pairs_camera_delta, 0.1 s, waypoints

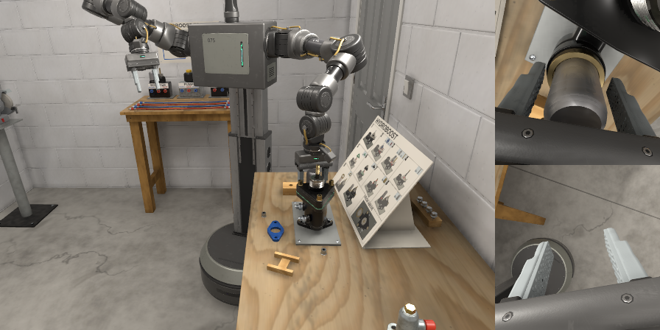R -359 -280 1258, 23 97 2, -88 22 -42, 56. L 213 67 1139, 4 91 41, -98 11 -16, 67. Base. Camera 630, -3 -91 -41

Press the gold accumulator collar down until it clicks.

R: position x=+0 y=+0 z=+0 rotation rx=+0.4 ry=+0.1 rz=-0.2 | L: position x=+0 y=+0 z=+0 rotation rx=+0.4 ry=+0.0 rz=+0.2 grip=-20 | base forward=+0 left=+0 turn_left=+0.0
